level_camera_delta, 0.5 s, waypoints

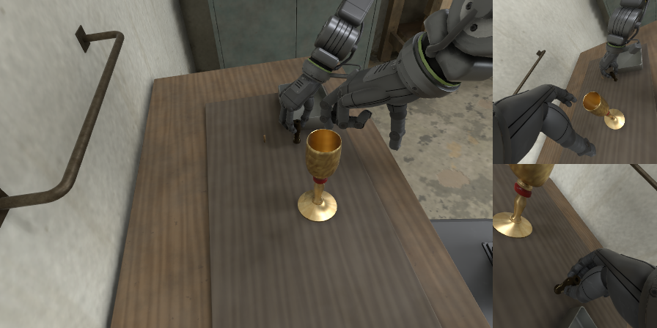R 68 499 562, 0 100 0, -90 0 -44, 12, tips 13 28 105, 20 53 106, 5 51 105, -8 34 49, -18 33 44. L 125 302 320, -1 100 -1, 80 0 -60, 76, tips 12 5 104, 20 -83 106, 5 -83 106, -8 -34 56, -18 -33 50. Camera 1316, -8 74 67, 99 10 0

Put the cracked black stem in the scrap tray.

R516441561500508500488t501518494i499490497m500491496r499502498l500501499 L500500499500500500499t500499500i500501500m500500500r500500500l500500500
